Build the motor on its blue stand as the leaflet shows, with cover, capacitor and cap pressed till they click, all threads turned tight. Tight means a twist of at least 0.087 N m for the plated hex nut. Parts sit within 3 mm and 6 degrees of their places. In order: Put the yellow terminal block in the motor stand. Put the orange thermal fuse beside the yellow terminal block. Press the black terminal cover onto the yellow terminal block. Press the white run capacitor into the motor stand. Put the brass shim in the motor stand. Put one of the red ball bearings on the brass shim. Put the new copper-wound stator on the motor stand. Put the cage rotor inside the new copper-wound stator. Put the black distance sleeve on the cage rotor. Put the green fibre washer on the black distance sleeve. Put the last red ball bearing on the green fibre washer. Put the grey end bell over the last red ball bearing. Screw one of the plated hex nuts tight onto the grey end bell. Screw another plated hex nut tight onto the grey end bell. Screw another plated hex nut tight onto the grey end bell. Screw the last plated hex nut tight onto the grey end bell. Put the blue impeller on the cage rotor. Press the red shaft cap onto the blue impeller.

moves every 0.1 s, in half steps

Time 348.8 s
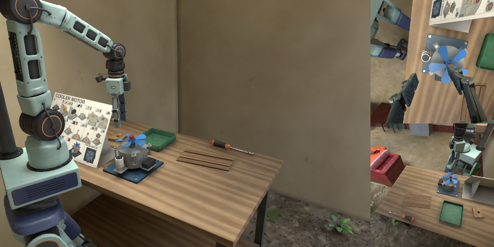C523 R428617541500600501510499600070e377506482

done
